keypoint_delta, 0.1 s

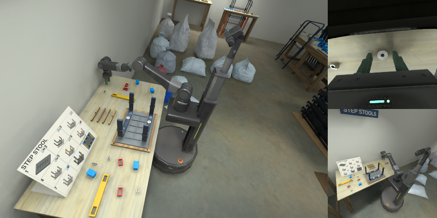R -397 1028 1384, 0 100 0, 13 0 99, 50. Base. Camera 1047, 11 68 72, 99 -16 0

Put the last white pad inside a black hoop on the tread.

R500504500500500501500499501
